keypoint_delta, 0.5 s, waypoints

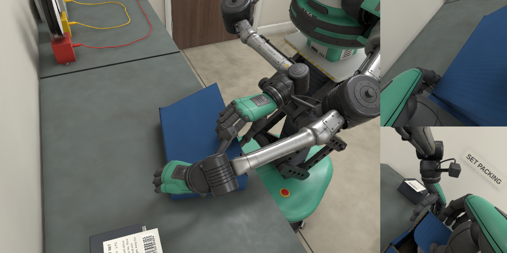R 109 551 480, -46 85 -28, -74 -53 -42, 41, tips 16 16 124, 21 71 125, 4 72 124, -13 69 121, -28 70 110. L -10 633 411, 11 97 20, 90 -1 -43, 86, tips 15 3 124, 20 -99 125, 4 -96 125, -12 -97 122, -28 -97 106. Base. Camera 687, 1 72 70, 100 -1 0

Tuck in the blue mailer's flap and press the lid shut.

R508529505477487488502499502t499508499i500498500m500501500r500500500l500500500 L501501501488500505516500494t500500500i503511502m500500500r500500500l500500500 B500500500
